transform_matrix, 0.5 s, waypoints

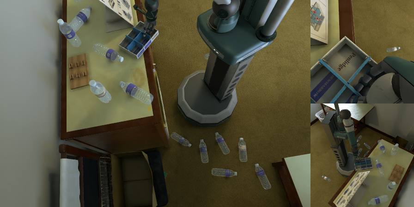R 354 -306 999, 64 14 -76, -67 -39 -63, 10, tips 17 36 123, 21 59 124, 4 61 124. Base. Camera 613 508 2001, -8 -36 -93, -86 49 -12
matrix: 0.384 -0.668 0.637 0.354 -0.909 -0.393 0.137 -0.306 0.158 -0.632 -0.759 0.999; gripper: 0.010; thumb: 0.017 0.036 0.123; index: 0.021 0.059 0.124; middle: 0.004 0.061 0.124
base: 0.000 0.000 0.000

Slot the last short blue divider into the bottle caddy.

matrix: 0.573 -0.584 0.574 0.353 -0.802 -0.542 0.249 -0.301 0.166 -0.603 -0.780 1.014; gripper: 0.013; thumb: 0.017 0.034 0.123; index: 0.021 0.061 0.124; middle: 0.003 0.062 0.124
